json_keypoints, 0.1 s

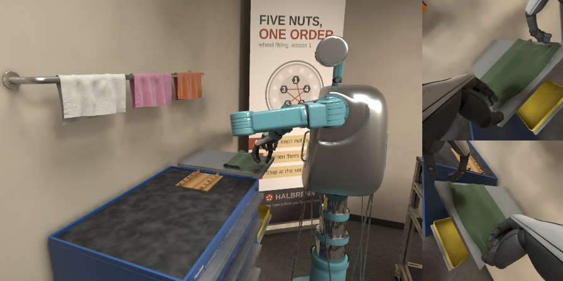R 355 -170 1018, -9 -4 -100, 91 40 -9, 24, tips 15 27 124, 22 66 125, 4 67 126. L 331 50 1018, -2 0 -100, -100 4 2, 24, tips 15 -27 124, 21 -66 126, 4 -67 126. Base. Camera -27 1288 1439, 44 -86 -24, -89 -46 -1
{"right": {"points": [365.3, -165.3, 1137.6, 334.9, -178.8, 1020.2, 375.1, -161.0, 1016.1], "thumb": [15.0, 27.4, 124.3], "index": [21.5, 66.4, 125.0], "middle": [4.1, 66.7, 125.5]}, "left": {"points": [333.0, 49.8, 1137.8, 308.6, 50.5, 1018.3, 352.8, 48.7, 1017.4], "thumb": [14.8, -27.3, 124.3], "index": [21.0, -66.4, 125.7], "middle": [4.0, -66.6, 125.7]}, "base": [0.0, 0.0, 0.000]}

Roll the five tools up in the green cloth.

{"right": {"points": [372.7, -166.0, 1147.8, 343.7, -177.7, 1029.8, 384.8, -160.8, 1026.4], "thumb": [14.6, 27.2, 124.4], "index": [20.9, 67.2, 125.1], "middle": [4.1, 66.8, 125.6]}, "left": {"points": [338.0, 52.0, 1147.9, 314.8, 52.8, 1028.1, 358.7, 51.0, 1027.6], "thumb": [14.7, -27.4, 124.5], "index": [21.0, -66.6, 125.8], "middle": [4.0, -66.0, 125.9]}, "base": [-0.1, 0.2, 0.000]}
